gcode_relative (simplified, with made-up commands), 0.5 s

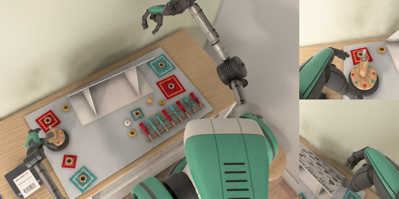R 654 -214 1233, -10 32 -94, 97 25 -1, 30, tips 15 24 125, 24 69 126, 6 69 125, -10 40 66, -21 39 60. L 575 384 918, 12 -45 -89, -97 -26 1, 96, tips 15 12 123, 23 -106 124, 6 -106 125, -10 -40 66, -22 -39 60. Base. Camera -45 374 2261, 35 -33 -88, -57 -82 8

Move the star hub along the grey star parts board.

T1 G91 G1 X0.0 Y0.0 Z0.0 A0.0 B0.0 C0.0 S26.8
T1 M100 (thumb) 0.0 2.7 0.0
T1 M100 (index) 0.0 -0.8 0.0
T1 M100 (middle) -0.1 -0.2 0.0
T1 M100 (ring) 0.1 1.0 0.1
T1 M100 (little) -0.2 -0.1 -1.0
T2 G91 G1 X3.2 Y-7.2 Z-12.2
